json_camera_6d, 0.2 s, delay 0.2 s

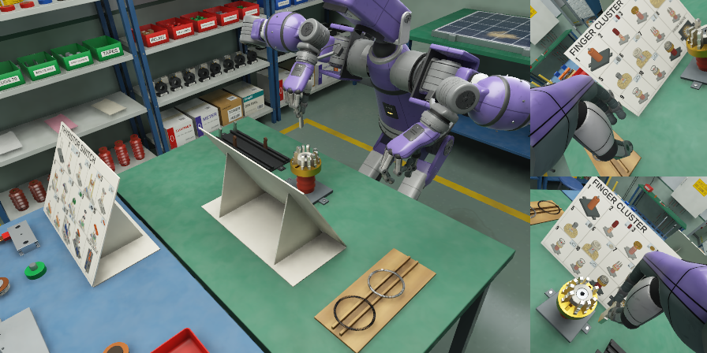R 104 -191 1201, 7 81 58, -58 50 -64, 1, tips 15 37 124, 16 60 125, 7 45 63, -10 42 56. L 324 -5 987, 7 81 58, 96 -20 17, 33, tips 15 -22 124, 24 -71 125, 6 -71 125, -10 -40 66. Base. Camera 794, -7 -81 -58
{"right": {"position": [0.104, -0.191, 1.201], "rotation": [0.809, 0.296, -0.508, -0.584, 0.502, -0.637], "gripper": 0.001, "thumb": [0.015, 0.037, 0.124], "index": [0.016, 0.060, 0.125], "middle": [0.007, 0.045, 0.063], "ring": [-0.010, 0.042, 0.056]}, "left": {"position": [0.324, -0.005, 0.987], "rotation": [-0.257, -0.544, 0.799, 0.964, -0.203, 0.172], "gripper": 0.033, "thumb": [0.015, -0.022, 0.124], "index": [0.024, -0.071, 0.125], "middle": [0.006, -0.071, 0.125], "ring": [-0.010, -0.040, 0.066]}, "base": [0.000, 0.000, 0.000]}

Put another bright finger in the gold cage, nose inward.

{"right": {"position": [0.139, -0.126, 1.191], "rotation": [0.644, 0.409, -0.646, -0.762, 0.412, -0.499], "gripper": 0.000, "thumb": [0.016, 0.047, 0.121], "index": [0.017, 0.050, 0.122], "middle": [0.007, 0.045, 0.063], "ring": [-0.010, 0.042, 0.056]}, "left": {"position": [0.324, -0.005, 0.987], "rotation": [-0.257, -0.545, 0.798, 0.964, -0.201, 0.172], "gripper": 0.034, "thumb": [0.015, -0.022, 0.124], "index": [0.024, -0.071, 0.125], "middle": [0.006, -0.071, 0.125], "ring": [-0.010, -0.040, 0.066]}, "base": [0.000, 0.000, 0.000]}
